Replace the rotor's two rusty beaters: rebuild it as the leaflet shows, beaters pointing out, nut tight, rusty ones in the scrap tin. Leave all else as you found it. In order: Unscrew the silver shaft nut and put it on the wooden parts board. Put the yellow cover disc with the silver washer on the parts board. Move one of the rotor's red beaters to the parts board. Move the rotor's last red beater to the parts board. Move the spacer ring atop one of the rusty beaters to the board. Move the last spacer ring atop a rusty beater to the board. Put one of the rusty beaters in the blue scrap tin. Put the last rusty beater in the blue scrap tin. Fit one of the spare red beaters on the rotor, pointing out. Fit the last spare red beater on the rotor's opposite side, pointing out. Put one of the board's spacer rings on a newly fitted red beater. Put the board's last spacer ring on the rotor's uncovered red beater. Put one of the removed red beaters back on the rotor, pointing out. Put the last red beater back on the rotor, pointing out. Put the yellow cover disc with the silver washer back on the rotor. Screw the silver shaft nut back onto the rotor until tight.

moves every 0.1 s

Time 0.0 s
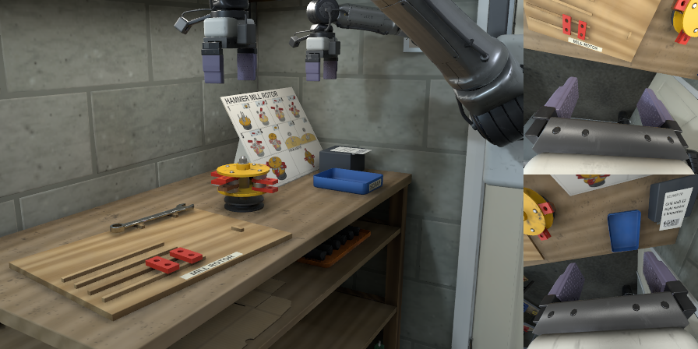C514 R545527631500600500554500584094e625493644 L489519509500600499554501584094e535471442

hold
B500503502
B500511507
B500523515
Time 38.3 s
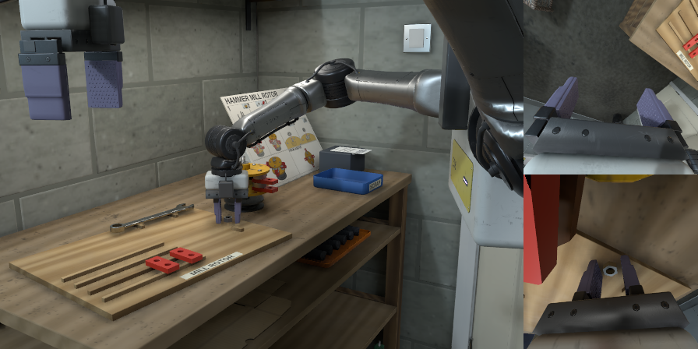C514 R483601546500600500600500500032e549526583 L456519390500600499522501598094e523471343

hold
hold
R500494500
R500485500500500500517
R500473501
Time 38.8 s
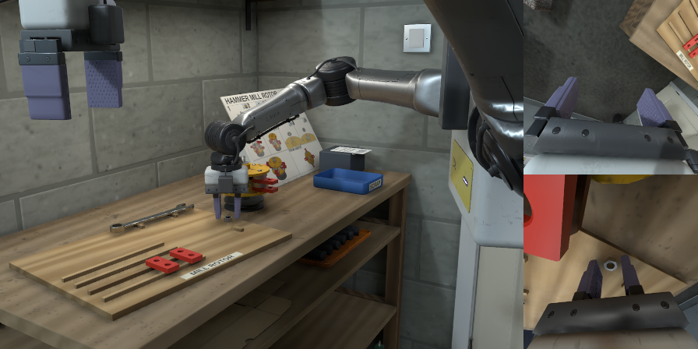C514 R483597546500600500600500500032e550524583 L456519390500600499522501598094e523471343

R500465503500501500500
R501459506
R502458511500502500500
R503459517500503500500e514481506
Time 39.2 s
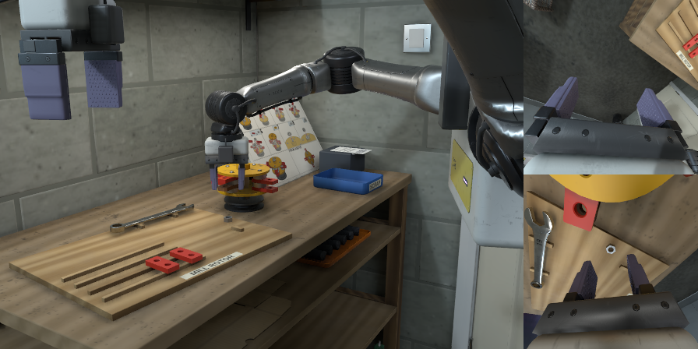C514 R483580550500600500600500498049e554518585 L456519390500600499522501598094e523471343

R505462525500503500500
R507467534500504500500
R509475543500506499500
R510481548500507499500
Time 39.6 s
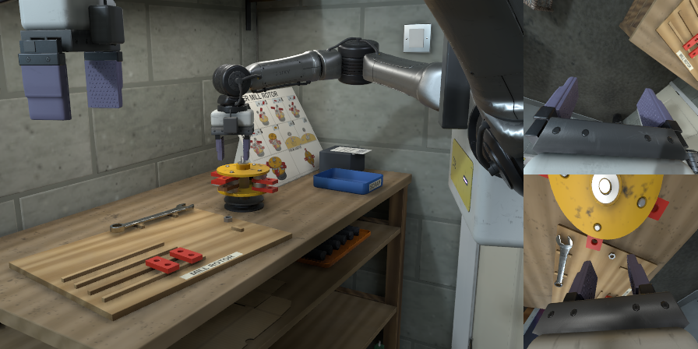C514 R486568563500600500600500492049e563513589 L456519390500600499522501598094e523471343

R510486549500507500500
R510494547500507500500
R509502541501506500500e514502506
R505509527501504500500e507502503
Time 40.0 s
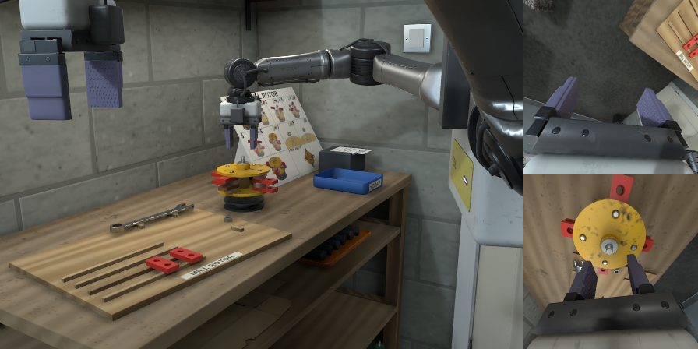C514 R490565584500600500598500482049e571514593 L456519390500600499522500598094e523471343

R502511512
R501509503
hold
hold
R499500500
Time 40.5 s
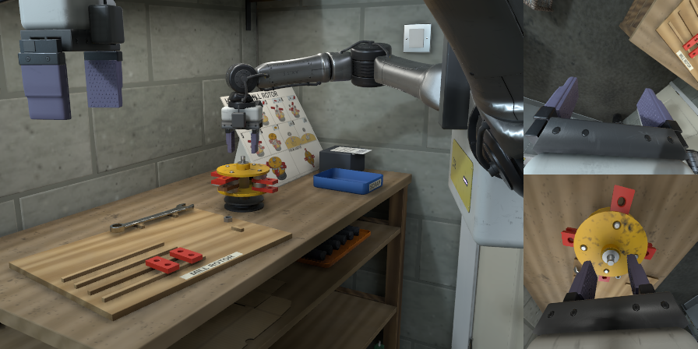C514 R491568586500600501598500481049e572515593 L456519390500600499522501598094e523471343

hold
hold
hold
R501505500
R501512499499500500500
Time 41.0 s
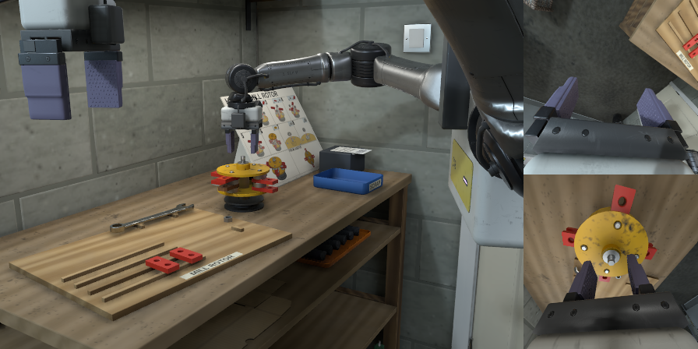C514 R490569586500600501598500481049e571515593 L456519390500600499522501598094e523471343

R501519499
R500522500500500500460
R500518500500500500460
R499512500500500500460
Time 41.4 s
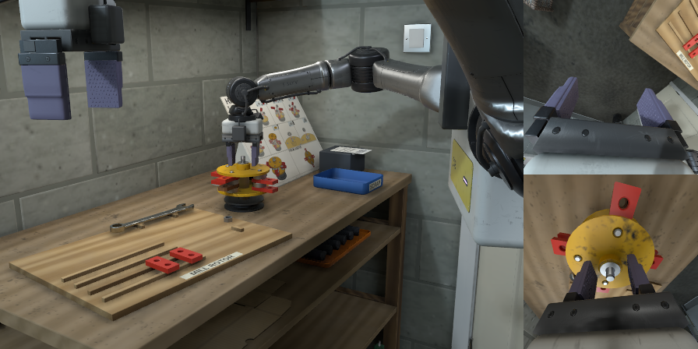C514 R491577585500600500598500481049e571518594 L456519390500600499522501598094e523471343

hold
R500502500500500500460
R500500500500500500464
hold
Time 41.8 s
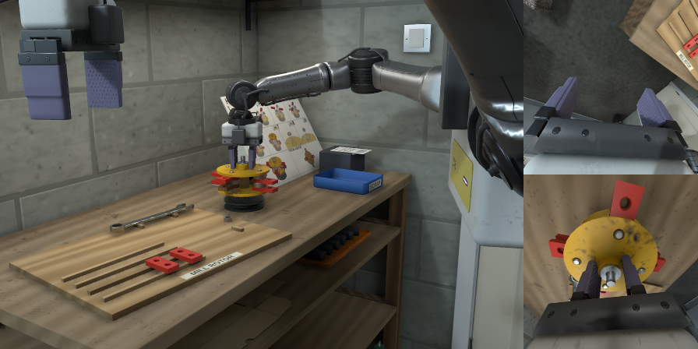C514 R490578585500600500598500481035e571519593 L456519390500600499522501598094e523471343

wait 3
R500494500
R500487500
R499478500
R499472500
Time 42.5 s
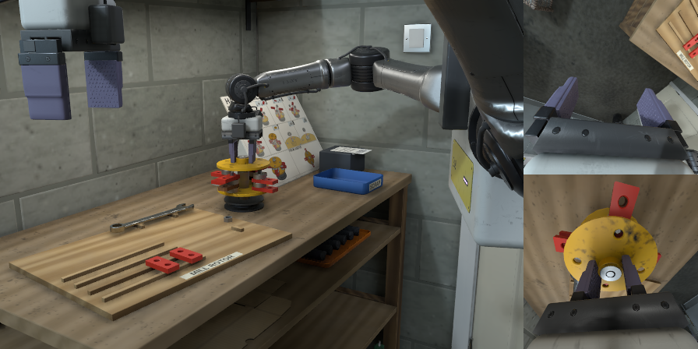C514 R491573585501600500598499481035e571518593 L456519390500600499522501598094e523471343

R499470500
R497469497e500488498
R492476486500502501500e492487495
R485486474500503500500e484491492
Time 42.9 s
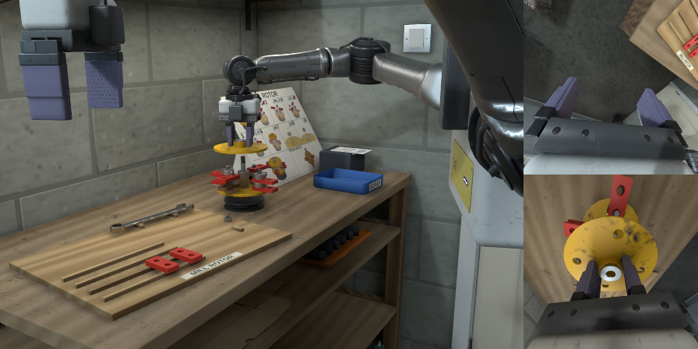C514 R488563581500600500598500479035e570513593 L456519390501600499522501598094e523471343

R481500465500503500500e476494489
R478509460500504500500
R477515458500504500500
R476517458500504500500
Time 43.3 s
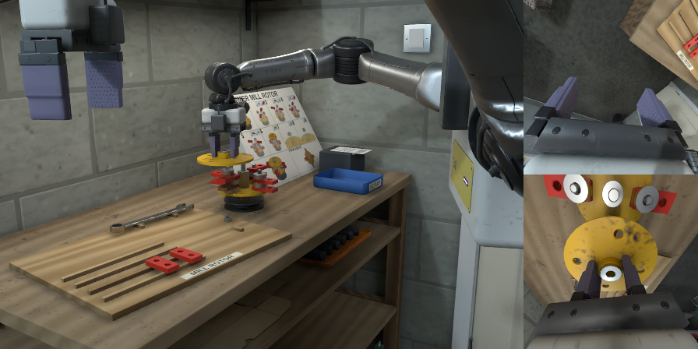C514 R479568564501600500597499474035e559512587 L456519390501600499522501598094e523471343

R476518457500504500500
R477518457500504501500
R477518457500504501500e468503477
R477518458500504500500
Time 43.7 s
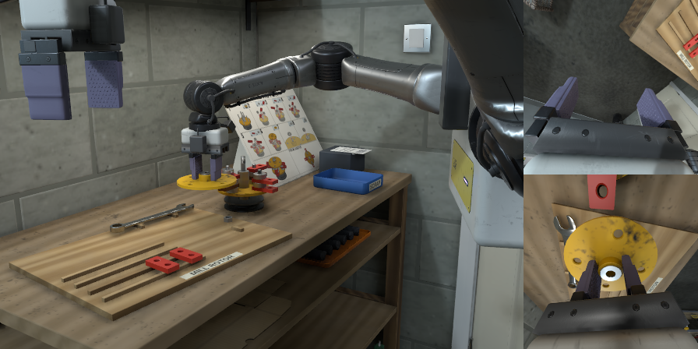C514 R471576548500600500595500469035e545515578 L456519390501600499522501598094e523471343

R478519461500504500500
R481522465500504500500
R485526472500503500500
R488528479500502501500
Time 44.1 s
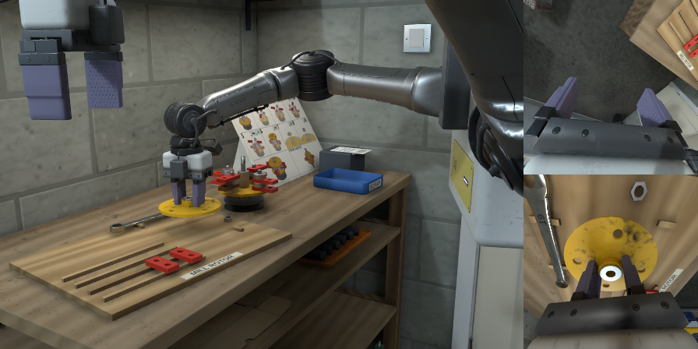C514 R462588531501600500593499463035e533520568 L456519390501600499522501598094e523471343

R493528489
R498525497
R500518502
R500510502
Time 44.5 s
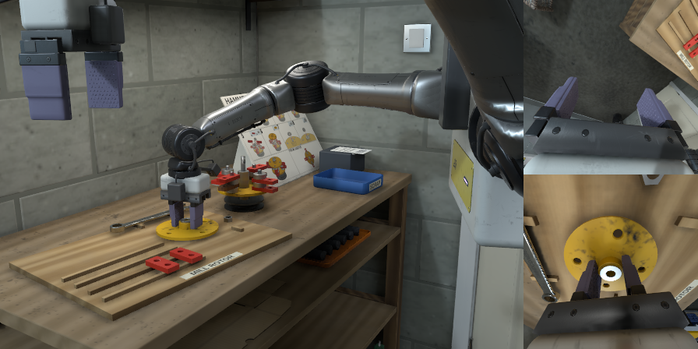C514 R461598530500600500593500463035e530526565 L456519390501600499522501598094e523471343

R499503501500500500500
R499502501500500500514
hold
hold
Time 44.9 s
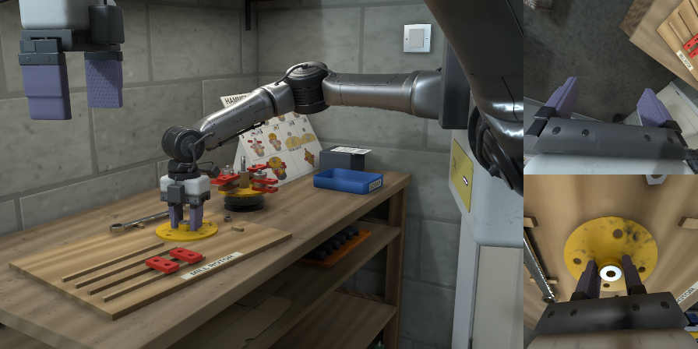C514 R461599530500600500593500462036e530527565 L456519390500600499522501598094e523471343

hold
hold
hold
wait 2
R500494500
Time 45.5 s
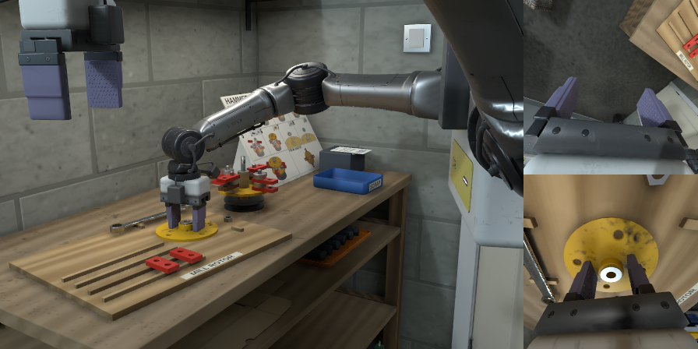C514 R461599530500600500593500463049e530527565 L456519390500600499522501598094e523471343

R500486500500500500492
R502475504500501500500
R505468511e509480509
R511468523500503500500
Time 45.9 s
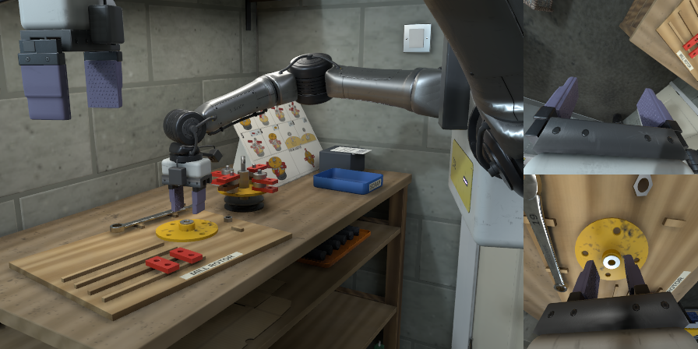C514 R462588533500600500592500462041e533522567 L456519390500600499522501598094e523471343

R516472533500505499500
R520477541500506499500
R521479544500506500500
R521480545500506500500
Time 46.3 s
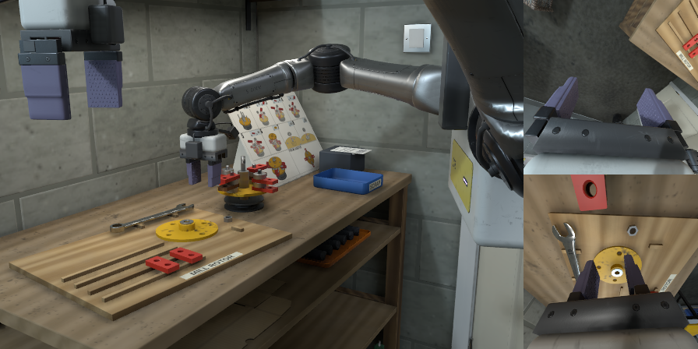C514 R471578550500600500589500454041e544516578 L456519390500600499522500598094e523471343

R521481544500506500500
R520485541500506500500e528492518
R519491538500506499500
R512500525500504499500
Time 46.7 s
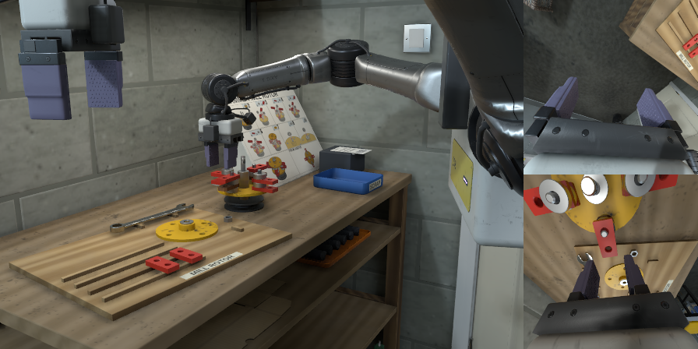C514 R479573567500600500584499446041e556514586 L456519390500600499522500598094e523471343

R506507512
R502507503
R500503501
hold
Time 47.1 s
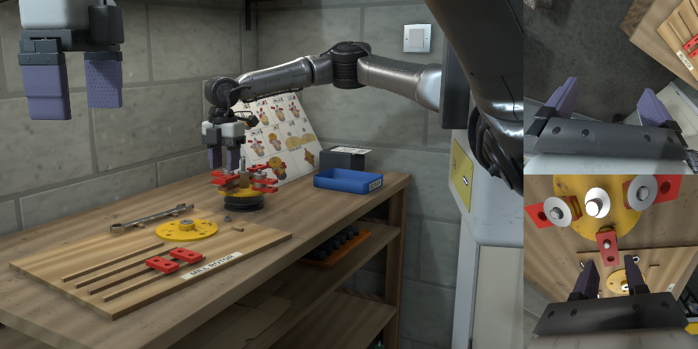C514 R480575569501600500584499446041e558515587 L456519390500600499522501598094e523471343

hold
hold
R500504500
R500508500500501501500
R500513500
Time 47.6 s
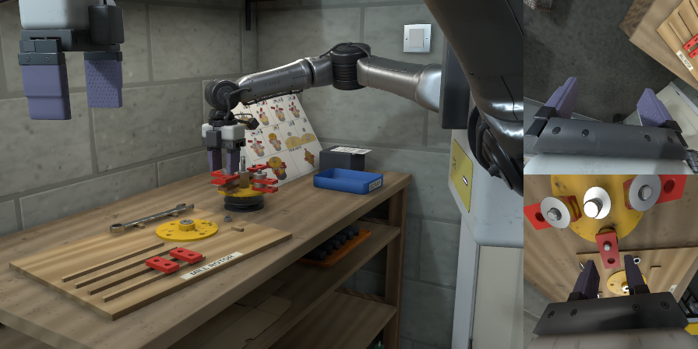C514 R480577569500600500584500445041e558516587 L456519390500600499522501598094e523471343

R500516500500500500460
R500514500
R500509500
hold
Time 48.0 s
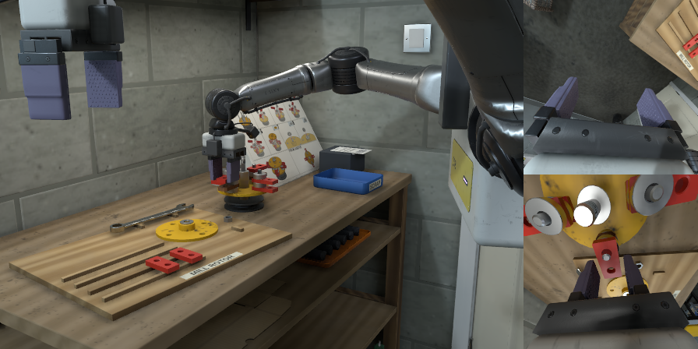C514 R480582569500600500584500445035e557518587 L456519390500600499522501598094e523471343

R500501500
R500500500
hold
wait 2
R500494500
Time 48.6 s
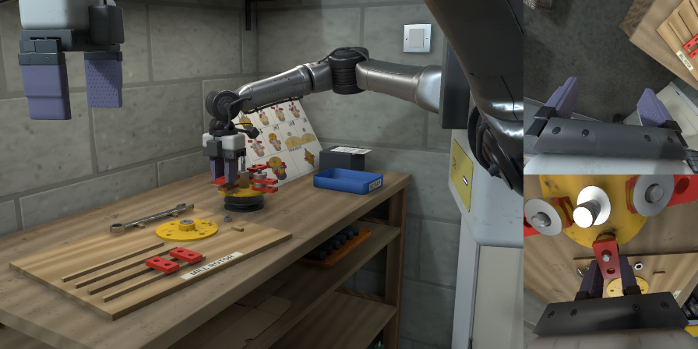C514 R480582569500600500584500445028e557518587 L456519390500600499522501598094e523471343

R500487500
R500480500
R500477497
R501480484
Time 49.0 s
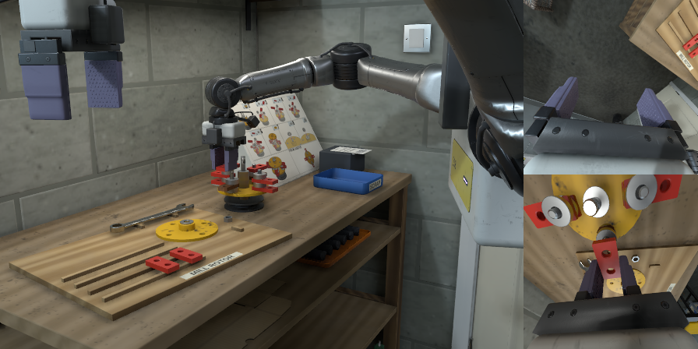C514 R480574568500600500584500445028e558516587 L456519390500600499522501598094e523471343

R502489471
R503501459e490494493
R503510453e486496491
R504515451
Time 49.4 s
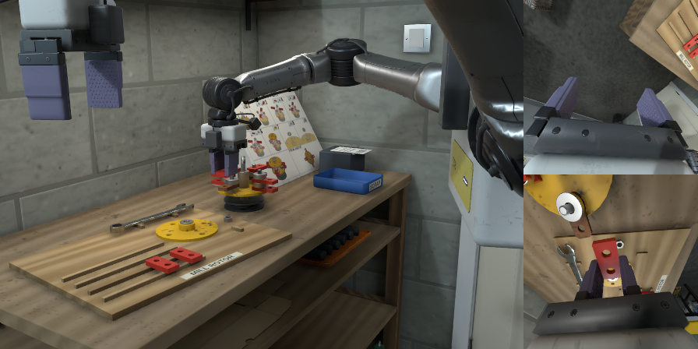C514 R481575550500600500584500445028e555513585 L456519390500600499522501598094e523471343

R504517451500500500500
R504516450
R504516450
R503517452e477502482
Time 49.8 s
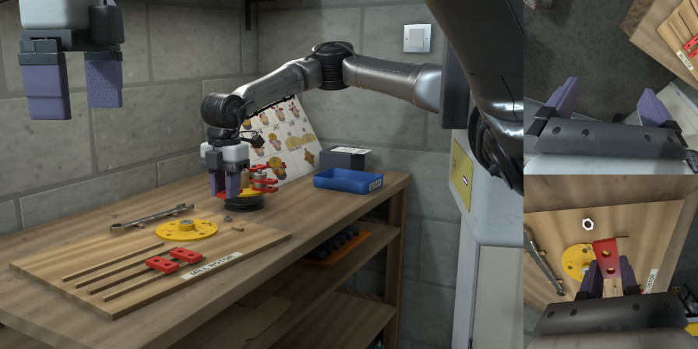C514 R483583529500600500584500445028e546515579 L456519390500600499522501598094e523471343

R503519456
R503524464
R503528472
R501529484
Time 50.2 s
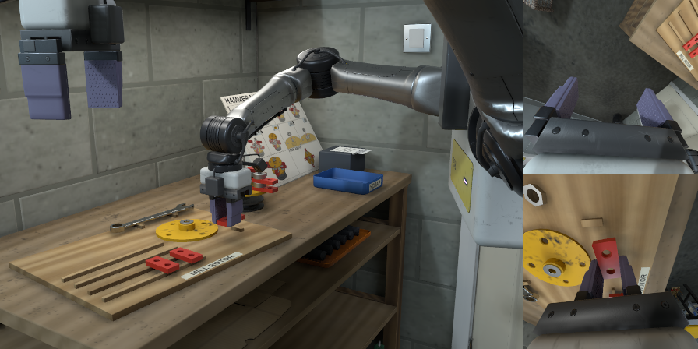C514 R484593515500600500584500445028e537518572 L456519390500600499522501598094e523471343

R500526494
R500520500
R500512501
R500506501
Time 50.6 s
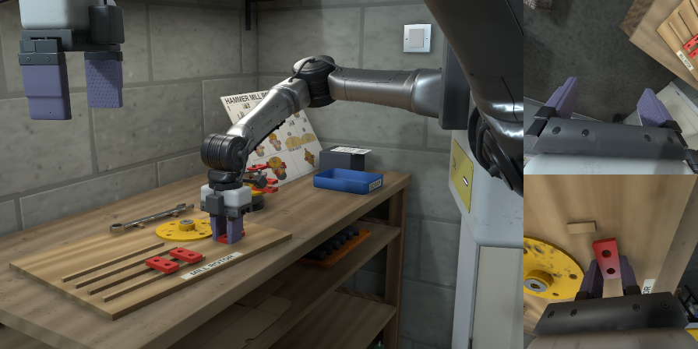C514 R484601514500600500584500445028e535523570 L456519390500600499522501598094e523471343

R500502500500500500513
hold
hold
hold
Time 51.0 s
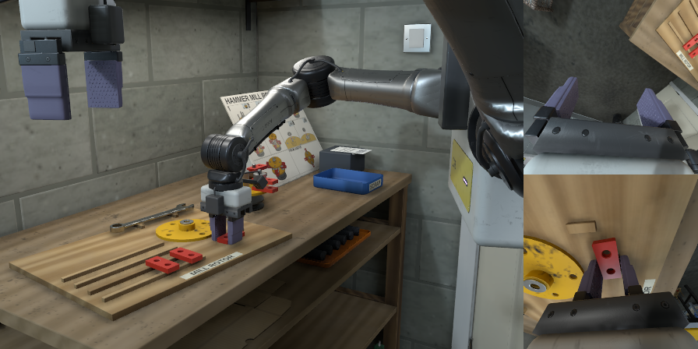C514 R484601514500600500584500445031e535524570 L456519390500600499522501598094e523471343

hold
hold
hold
hold
R500493500
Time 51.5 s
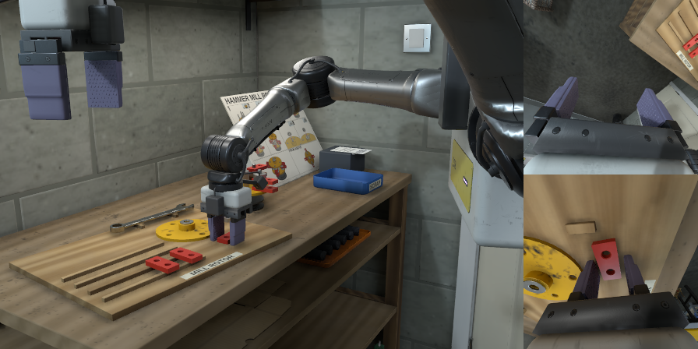C514 R484601514500600500584500445041e535524570 L456519390500600499522501598094e523471343

R500484502
R501473508e508481506
R503465516e514479511
R505465527
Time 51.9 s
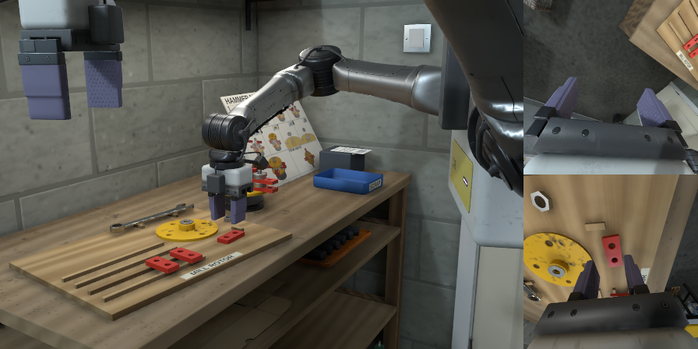C514 R485589519500600500584500445041e538517573 L456519390500600499522501598094e523471343

R508470538
R510476546
R510480550
R510483552e535495522
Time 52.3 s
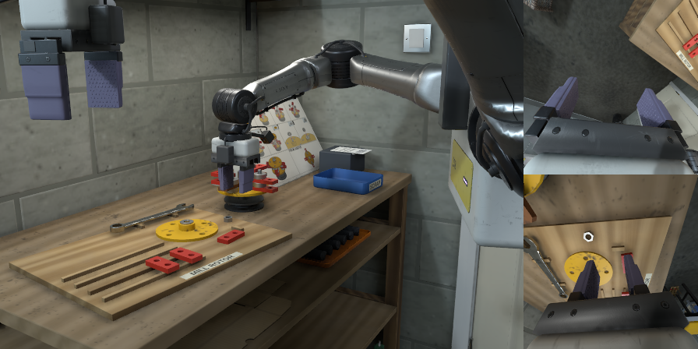C514 R489579539500600500584500445041e552514583 L456519390500600499522500598094e523471343

R511484553e535496520
R511484554e535498518
R511484554
R510484554
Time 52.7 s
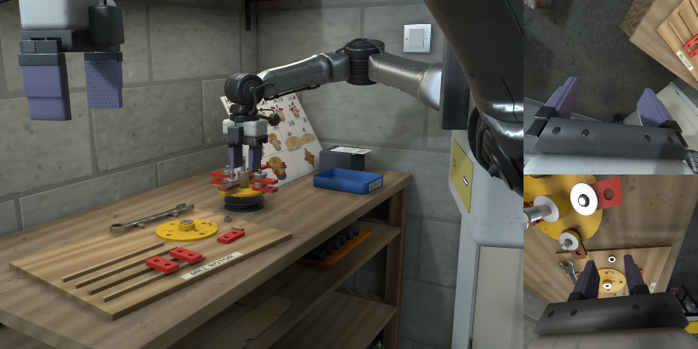C514 R494572561500600500584500445041e567513591 L456519390500600499522500598094e523471343

R510484553
R510485553
R511488553e522500507
R511493552
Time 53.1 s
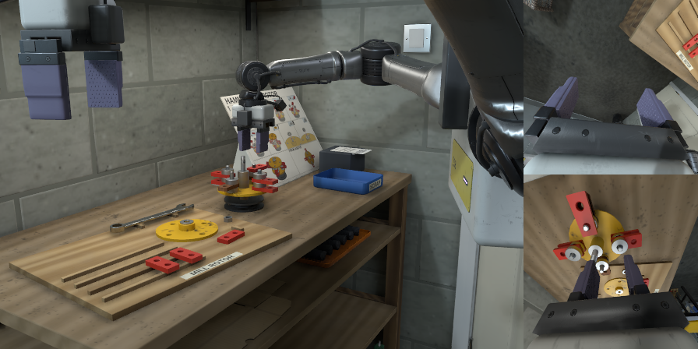C514 R498566584500600500584500445041e578514595 L456519390500600499522500598094e523471343

R510499550
R508511543
R507520534
R504522520
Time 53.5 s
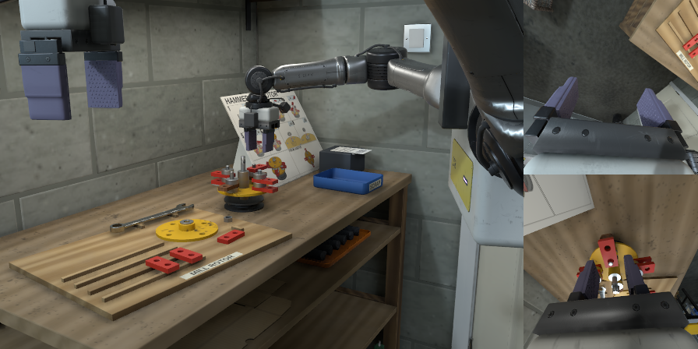C514 R501571601500600499584500445041e583517597 L456519390500600499522501598094e523471343

R501518508
R499510501
R500504500
hold
R500500500
